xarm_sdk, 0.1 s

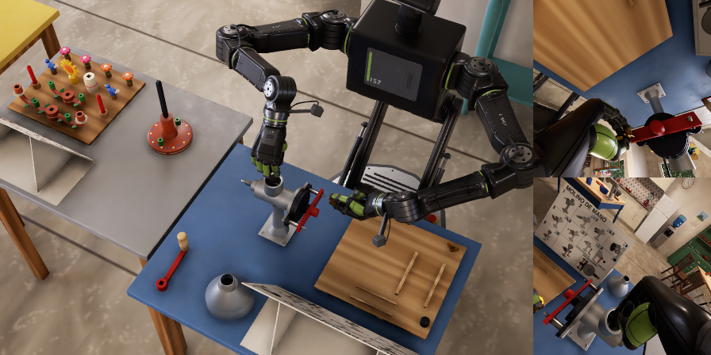R 551 -124 1070, 0 6 -100, 99 15 1, 0, tips 21 44 80, 17 48 125, 6 44 74, -10 40 67, -22 38 60. L 492 18 975, 0 -100 -3, 26 -3 97, 6, tips 15 -35 124, 23 -57 125, 6 -54 125, -10 -43 56, -22 -42 51. Base. Camera 1481 428 2475, -51 -32 -80, -49 87 -3
right.set_servo_cartesian([551.3, -123.8, 1070.1, 179.3, -3.3, 98.7])
right.set_gripper_position(0)
right.move_thumb(21.4, 44.4, 80.3)
right.move_index(17.4, 47.8, 124.5)
right.move_middle(6.0, 43.8, 74.2)
right.move_ring(-10.0, 40.4, 66.5)
right.move_little(-21.9, 38.3, 59.6)
left.set_servo_cartesian([491.6, 17.6, 974.5, 91.6, 14.9, 0.4])
left.set_gripper_position(51)
left.move_thumb(14.7, -34.8, 123.5)
left.move_index(23.4, -56.8, 124.6)
left.move_middle(6.2, -54.4, 124.8)
left.move_ring(-10.1, -43.1, 55.6)
left.move_little(-22.1, -41.6, 50.7)
base.move(0.0, 0.0, 0.0)

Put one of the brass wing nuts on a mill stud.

right.set_servo_cartesian([551.5, -123.6, 1068.5, 179.3, -3.4, 98.7])
right.set_gripper_position(3)
right.move_thumb(21.6, 44.9, 80.9)
right.move_index(17.2, 47.4, 124.0)
right.move_middle(6.0, 43.9, 74.2)
right.move_ring(-10.0, 40.5, 66.4)
right.move_little(-21.8, 38.4, 59.5)
left.set_servo_cartesian([492.8, 14.6, 973.5, 89.6, 19.9, 0.2])
left.set_gripper_position(0)
left.move_thumb(14.4, -44.1, 120.9)
left.move_index(22.5, -52.7, 123.3)
left.move_middle(5.8, -48.0, 121.8)
left.move_ring(-10.2, -42.7, 55.8)
left.move_little(-21.5, -41.3, 50.9)
